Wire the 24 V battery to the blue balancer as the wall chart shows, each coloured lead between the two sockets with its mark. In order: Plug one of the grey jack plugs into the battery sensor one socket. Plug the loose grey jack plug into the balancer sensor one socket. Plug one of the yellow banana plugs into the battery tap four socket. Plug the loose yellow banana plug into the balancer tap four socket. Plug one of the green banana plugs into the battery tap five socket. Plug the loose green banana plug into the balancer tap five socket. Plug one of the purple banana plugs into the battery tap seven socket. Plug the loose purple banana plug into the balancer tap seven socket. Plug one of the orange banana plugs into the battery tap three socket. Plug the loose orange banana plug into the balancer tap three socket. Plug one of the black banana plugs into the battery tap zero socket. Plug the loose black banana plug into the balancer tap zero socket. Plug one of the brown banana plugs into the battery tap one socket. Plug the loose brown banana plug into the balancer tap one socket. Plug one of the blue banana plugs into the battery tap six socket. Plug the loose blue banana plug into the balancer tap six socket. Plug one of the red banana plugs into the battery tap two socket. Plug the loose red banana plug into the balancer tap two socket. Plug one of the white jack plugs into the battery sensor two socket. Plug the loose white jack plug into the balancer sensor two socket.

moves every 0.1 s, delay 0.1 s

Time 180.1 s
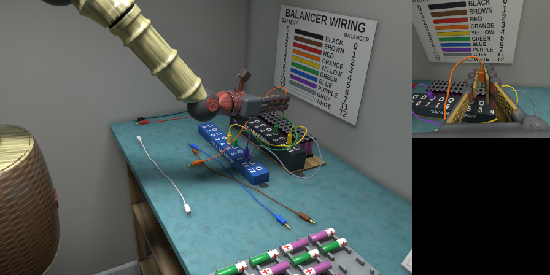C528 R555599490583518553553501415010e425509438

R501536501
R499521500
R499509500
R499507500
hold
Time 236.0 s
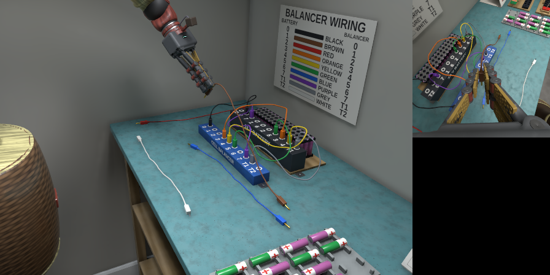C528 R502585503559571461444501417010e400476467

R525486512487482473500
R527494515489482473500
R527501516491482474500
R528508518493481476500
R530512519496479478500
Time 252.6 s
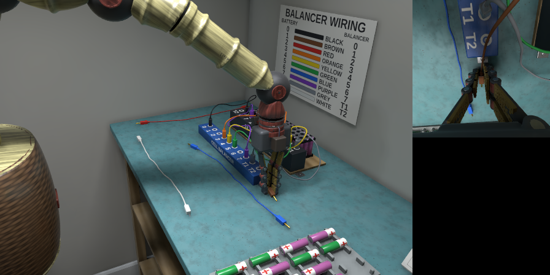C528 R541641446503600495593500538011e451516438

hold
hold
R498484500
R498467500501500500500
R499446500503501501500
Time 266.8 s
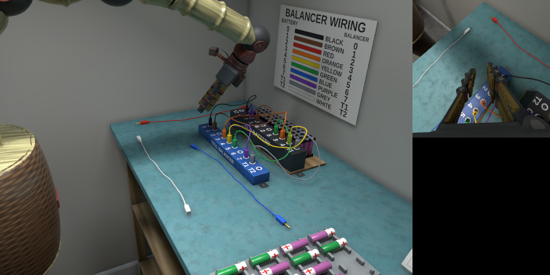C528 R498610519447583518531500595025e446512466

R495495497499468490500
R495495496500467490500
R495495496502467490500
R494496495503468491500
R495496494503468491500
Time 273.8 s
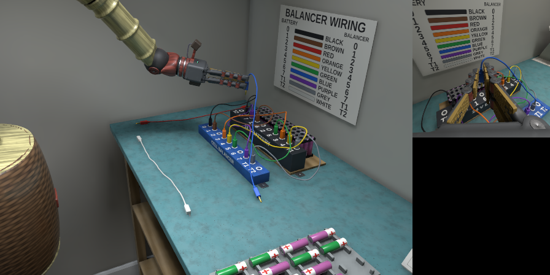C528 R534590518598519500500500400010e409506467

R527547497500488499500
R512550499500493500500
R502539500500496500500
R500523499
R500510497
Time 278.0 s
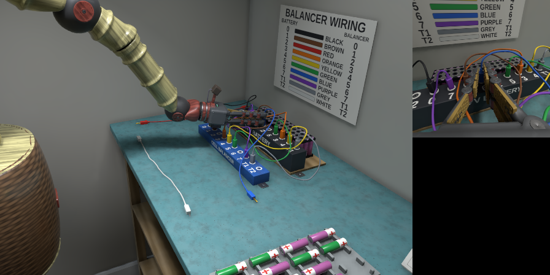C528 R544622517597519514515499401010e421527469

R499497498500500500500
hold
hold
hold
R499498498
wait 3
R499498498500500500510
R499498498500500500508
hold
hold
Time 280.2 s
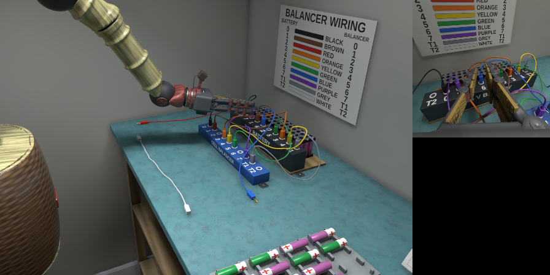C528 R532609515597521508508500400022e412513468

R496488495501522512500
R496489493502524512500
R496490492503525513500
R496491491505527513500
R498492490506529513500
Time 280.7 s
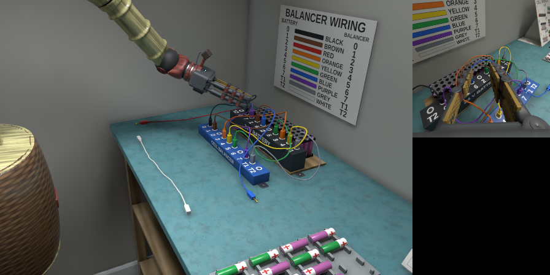C528 R530602512585543469466500406040e414503479

R499494490507530513500
R499495490508531512500
R499495489510532510500
R499496488510532508500
R499496488511531507500
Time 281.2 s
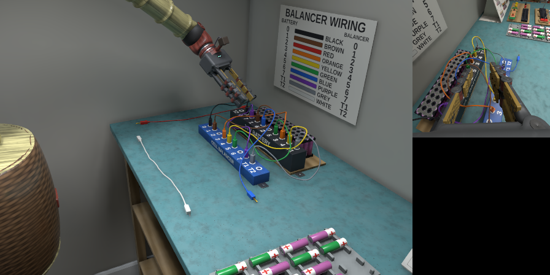C528 R530599508553561442426500433040e423507485

R499497487511531506500
R499497487512531505500
R498498485512531504500
R498497485513532502500
R497497485513532500500
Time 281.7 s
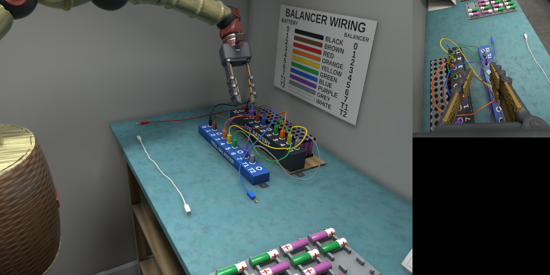C528 R529599503512577437402500481040e438517485

R497498485513531499500
R497499485512531498500
R497498485512531497500
R496499485512531496500
R495498486512531494500
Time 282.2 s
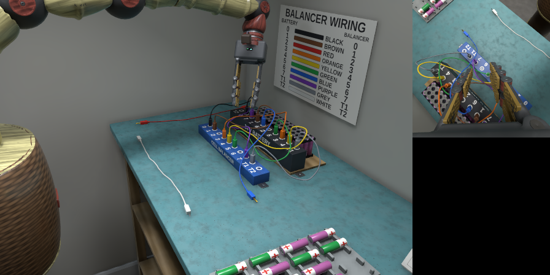C528 R529598497484589457407501536040e448520475

R494498486511531493500
R494497487509531492500
R495498487508531491500
R495499489508531490500
R495499489507531489500
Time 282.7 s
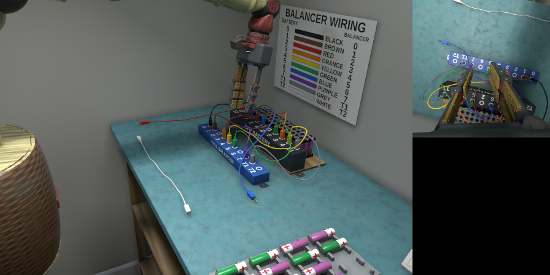C528 R526599490481597486444501583040e443504459

R494498489505531488500
R494498490504530488500
R494499491502530489500
R495499491501531489500
R496500492500532490500
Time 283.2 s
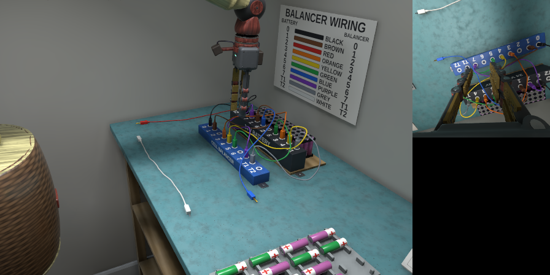C528 R524599485497600499490501600040e433493452

R497499493499532491500
R497499492498532492500
R497499492497532493500
R497499492497533495500
R498500492497533496500
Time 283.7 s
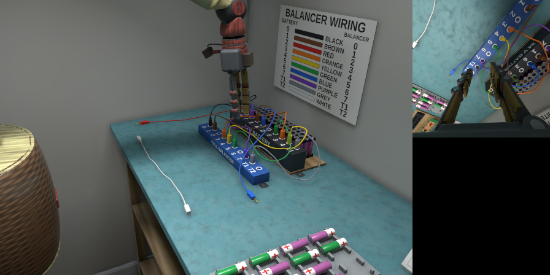C528 R523599482511599494546500589040e425488451

R500499491498533497500
R500499490498533498500
R500499490499534499500
R500501489499533500500
R500501488500533500500
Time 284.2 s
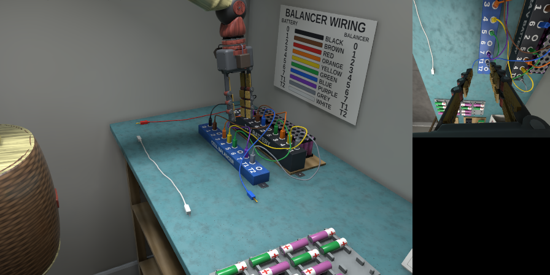C528 R523600477508598483590500543040e428490453

R500501487500533500500
R500501485500534500500
R499503483500533500500
R499505481500531500500
R499507480500528499500
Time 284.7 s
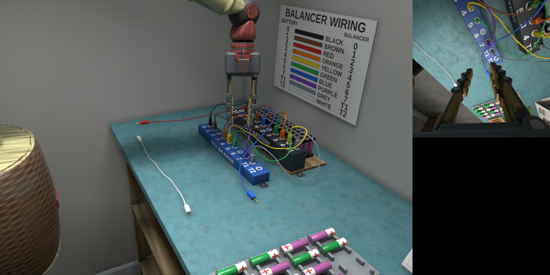C528 R523602471498598481600501491040e432493451

R498511479500521500500
R496515481500513500500
R497512487500506500500
hold
R499498499
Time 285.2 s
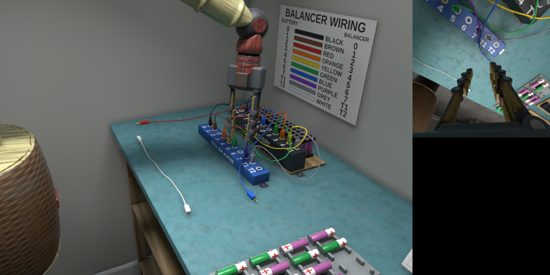C528 R523608462492598483591501459040e435496447

hold
hold
hold
hold
R499499501
hold
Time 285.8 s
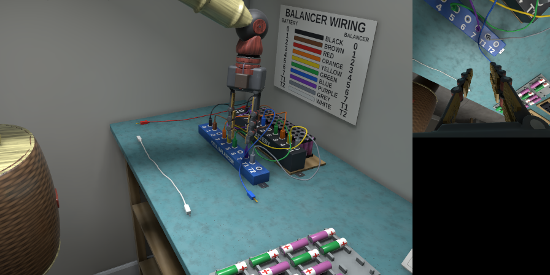C528 R523608462492598483591500459040e435496447

Re497521499
hold
hold
R503497489500494500500
R508496478501487500500
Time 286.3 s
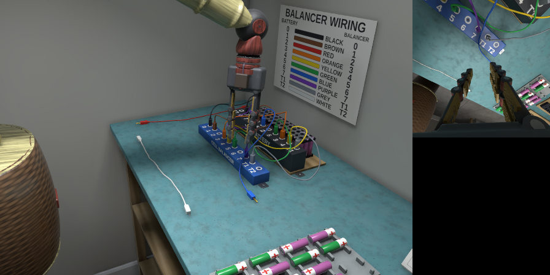C528 R523608462492598483592500460040e435497447

R511495472501478500500
R510496472500472500500
R509496473500468499500
R509496473500467499500
R509497473500469500500
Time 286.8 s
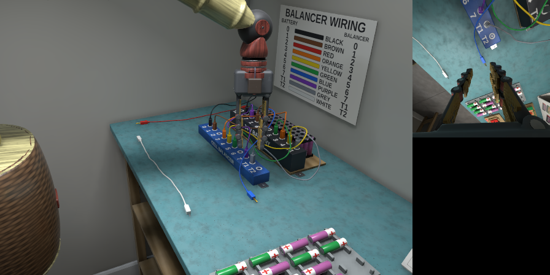C528 R528607448501598483600500503040e434495442

R509499474499474500500
R509503477499483500500
R508505481499491500500
R504504489500496500500
R501499496
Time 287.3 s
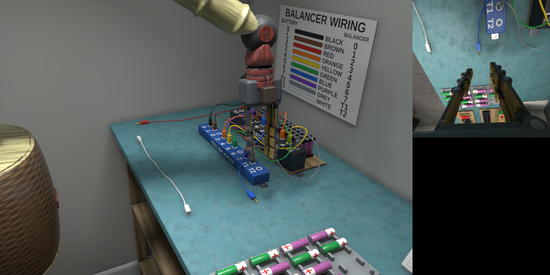C528 R533609437506598483593501536040e434494436

hold
hold
hold
hold
hold
hold
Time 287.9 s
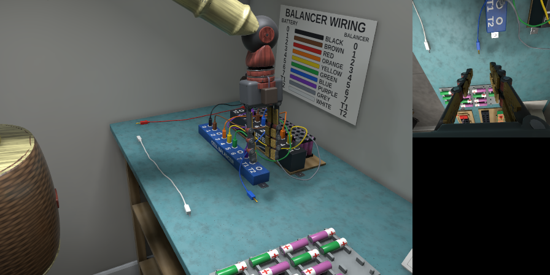C528 R534609436506598483593501537040e435494435

R498498501
hold
hold
hold
R495510505500500499485
R491524510500501499500
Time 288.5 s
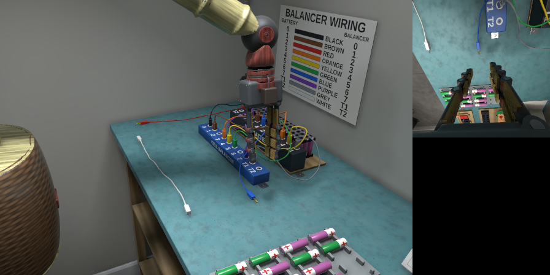C528 R533609437506598483593501537040e435494436

R487540516500502500500
R487547519500502500500
R488553515500502500500
R493549509
R496536504500501499500
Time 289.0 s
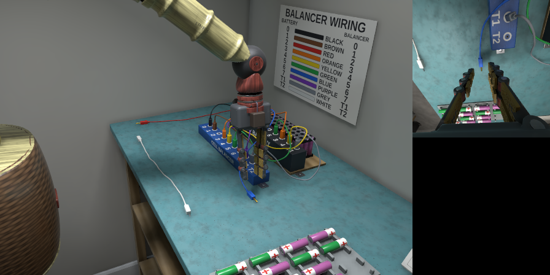C528 R529629444505598483594501534029e438503440

R498522501
R499509500
R499504500
hold
hold
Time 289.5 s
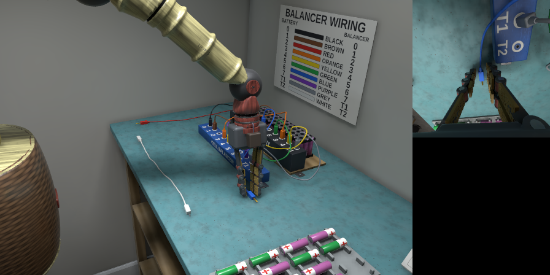C528 R528641444506598483594500533024e440509441

R498500500500500500475
hold
hold
hold
hold
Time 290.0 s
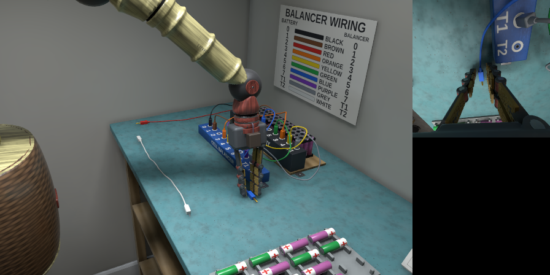C528 R528641444507598483594499533024e440509441

hold
hold
hold
hold
hold
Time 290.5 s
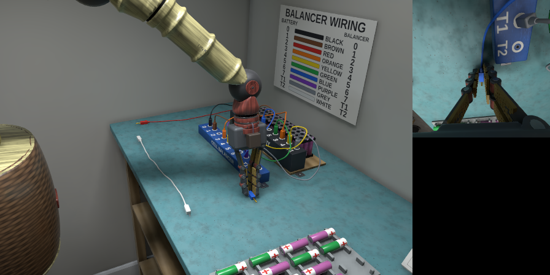C528 R528641445506598483594500533011e440509441

hold
hold
R499485500
R499469500501500500500
R501449499506502501500
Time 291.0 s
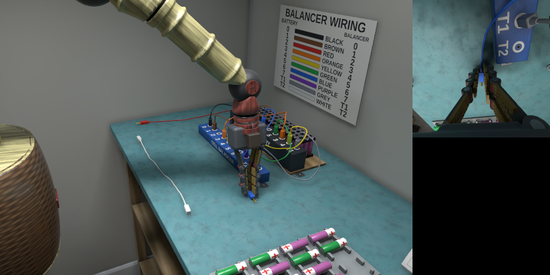C528 R527640444506598483594500533010e440508441

R499442498511506504500
R500444498519510506500
R501453499525512508500
R502460501529514507500
R501465504530515505500
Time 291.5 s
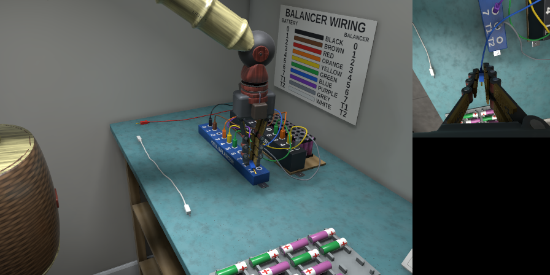C528 R528615444499600506598499521010e436495432

R499468509529516502500
R497471514529517501500
R495475518529517499500
R495479521529517498500
R495484523528517496500
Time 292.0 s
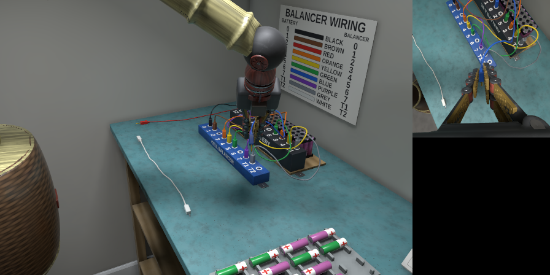C528 R528600449504585553600500493010e432491420

R495487524528517494500
R494490526528517493500
R493492526527516492500
R493494527524516490500
R493495528522517490500
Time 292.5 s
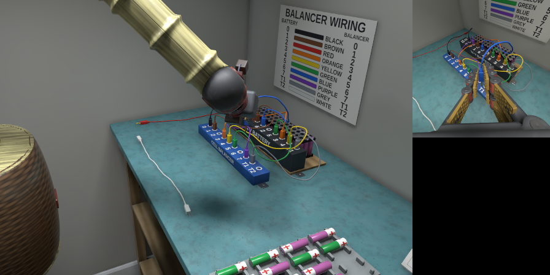C528 R525594463534546582592500462010e422493417

R493497530518518490500
R493500532514518491500
R493508533509519494500
R494518531505520497500
R496532525502520498500e500518529
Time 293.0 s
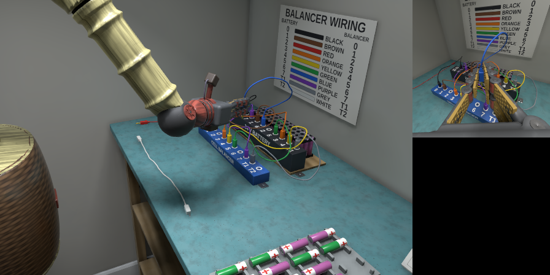C528 R523594477561520577578500438010e415498425

R497544518501518499500e511523528
R499552510500514500500e523530523
R500552505500509501500e527533518
R500538501
R499523499
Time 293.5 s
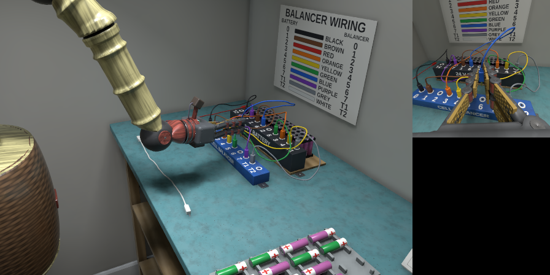C528 R523616486579518558559501419010e421509437

R499509499
R498506500
hold
hold
hold
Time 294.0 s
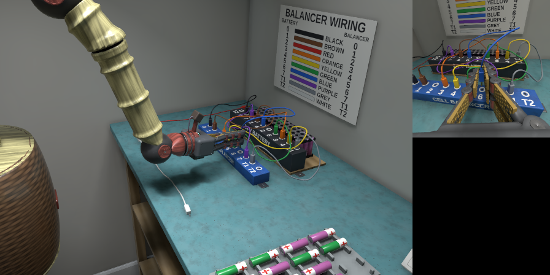C528 R522623486580519557558501419010e424515438

hold
hold
hold
R499498499
hold
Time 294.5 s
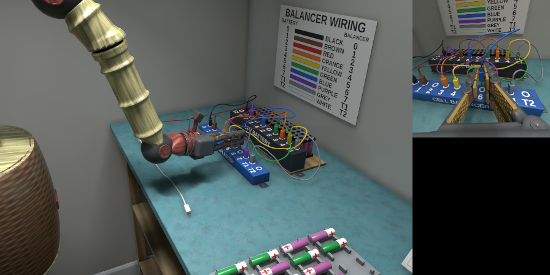C528 R523623486580519557558501419010e424515438

hold
R499498499
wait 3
R498499500499500500500
R497501500
R498503500499500500500
R499504499
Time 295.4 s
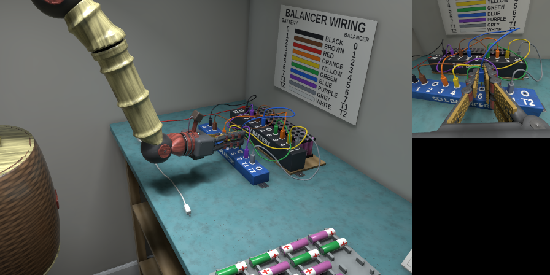C528 R522624486580519557558500419010e424515438

R499504499
R499505499
R499505500
R499504500
R498505500
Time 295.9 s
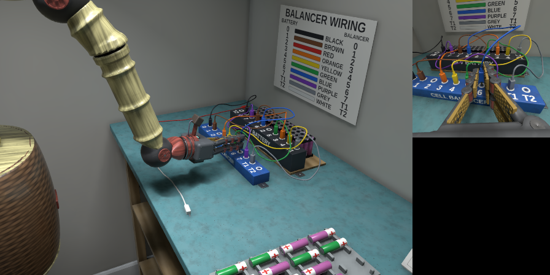C528 R522627485580519557558500419010e425517438

R498506499
R498508499
R498506499
R497508499
R497508499
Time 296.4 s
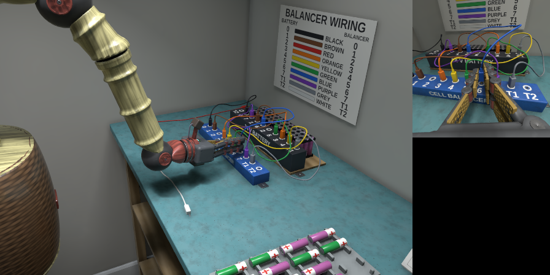C528 R522629486580518557558500419010e426520438

R497508499
R497510499
R497512499
R497514498
R496516498
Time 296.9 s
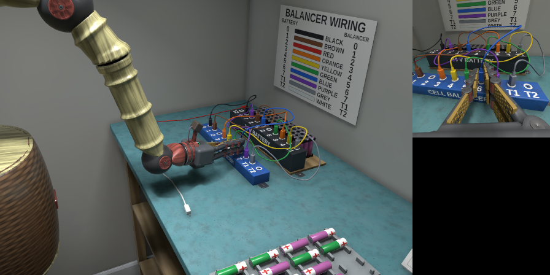C528 R522630486580517558558499419010e428522438

R496516498
R500499499500500500500
hold
hold
hold
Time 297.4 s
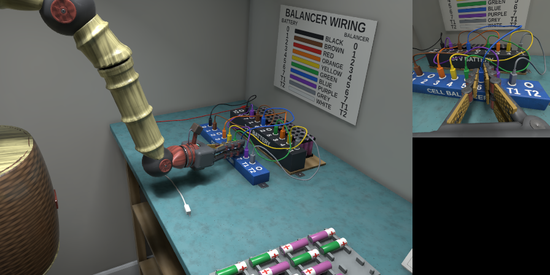C528 R523631486580516558559499419010e428523438

hold
hold
R500498499
R500497499
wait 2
R500497499500500500510
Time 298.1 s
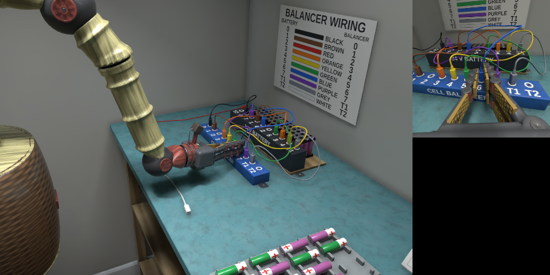C528 R523631486580517558559500419010e428523438

R500497499500500500508
hold
hold
hold
hold
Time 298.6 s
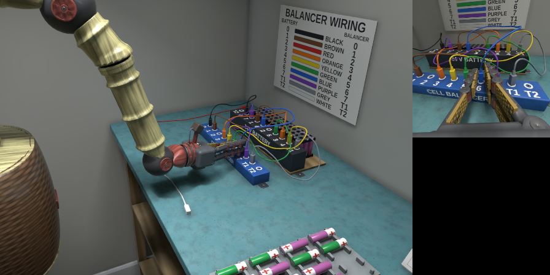C528 R523631486580517558559500419019e428522438

R493496496
R483488489500501501500
R476474484499499502504
R473457483499496502500
R475453489498490502500
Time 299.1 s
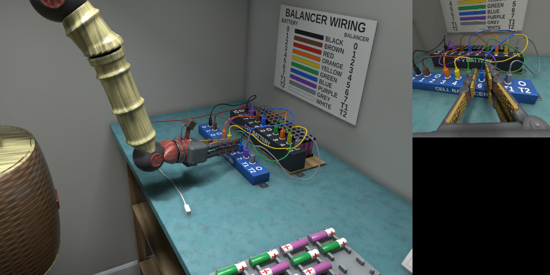C528 R516624481579519558559500419019e424516436

R476462500497482504500
R479476508496475505500
R483485512495472505500
R485492513493470504500
R486494514493469503500
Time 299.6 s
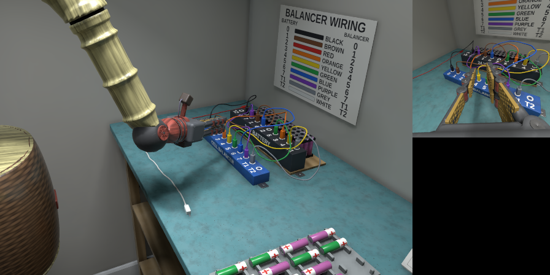C528 R505610483553528580584500445025e418499427

R487495514492468503500
R488496513492467503500
R489497513491467501500
R490499513491467500500
R490498514491467499500
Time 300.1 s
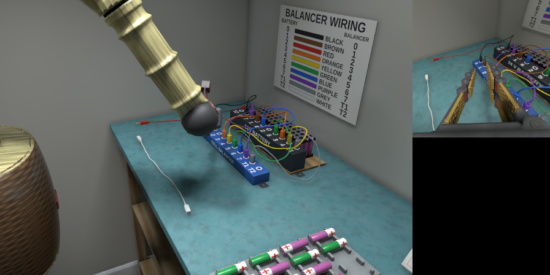C528 R500609490502541591600500498025e430499426

R490498514491468499500
R490498514492468498500
R490497515492468497500
R489498515493468495500
R489497515493468495500
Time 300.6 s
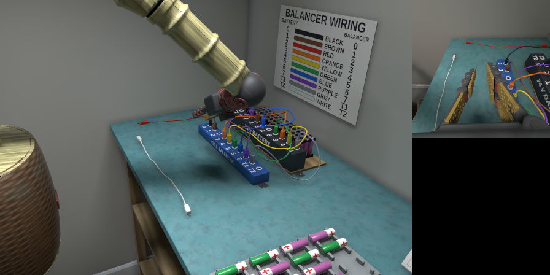C528 R496608497456554571585500552025e442505435

R488498515494469494500
R488497515495469494500
R487498515495468493500
R487497515496468492500
R487497515497469492500
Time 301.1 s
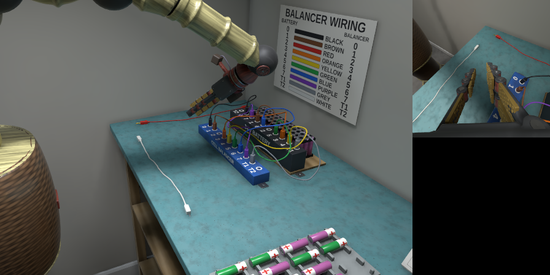C528 R490608505433566533544500590025e447512452

R486497514498469492500
R486498513499468492500
R486498513500468492500
R486498512501469492500
R486498511502469492500
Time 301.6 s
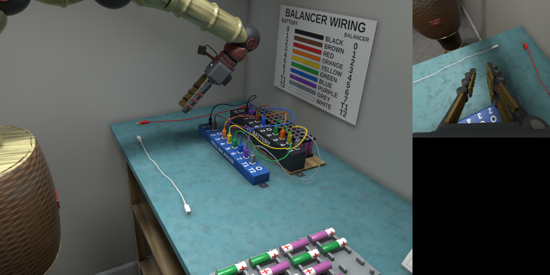C528 R484608513436576493489500599025e443514469

R487497510502468492500
R487497511503468492500
R487498511504469493500
R487498510505469493500
R487498509506468494500
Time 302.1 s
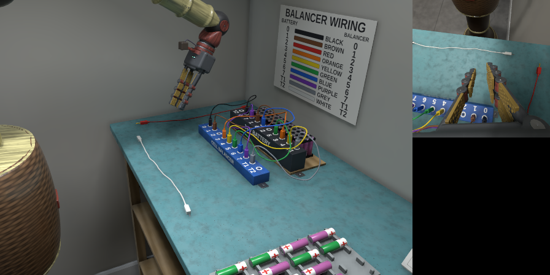C528 R478607519458585467438500578025e431507481

R487497509507468494500
R487498509507469495500
R488498509507469496500
R489498509508469497500
R489498510508468498500
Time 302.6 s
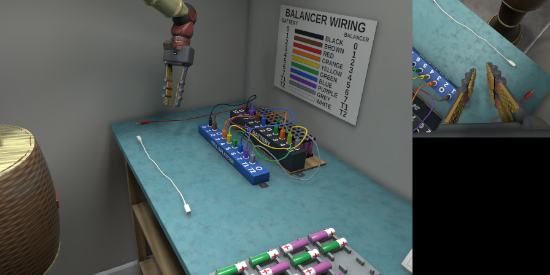C528 R471607524487592462405500532025e416496483

R489498509509468499500
R489498509509469500500
R489497509509469501500
R490498510508469502500
R490499510508469503500
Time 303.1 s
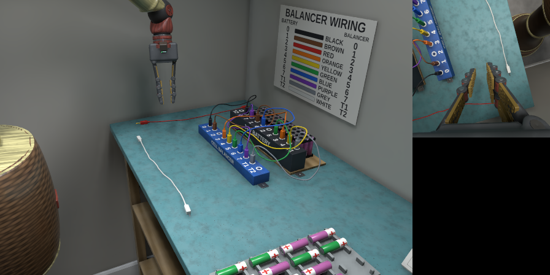C528 R465607530507597477404500471025e402485477

R491499510507468504500
R491498510507468504500
R491498510507468505500
R490498511507469506500
R490499511506469507500
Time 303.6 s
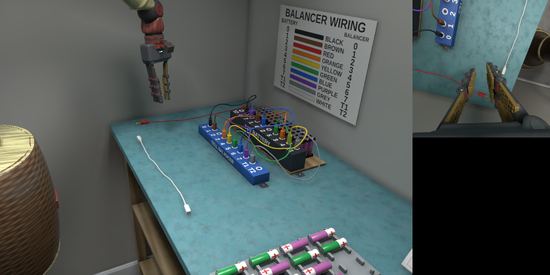C528 R461608536508599492430499428025e399482474

R490499513505468507500
R490500514504468507500
R489500515503468508500
R487501517502468508500
R485501519501468508500
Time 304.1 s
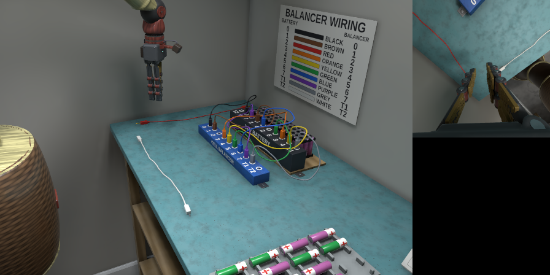C528 R456608544495600500485499401025e401483476

R481503521500469509500
R478504525500471508500
R475508528499474507500
R479507523500481505500
R488504511
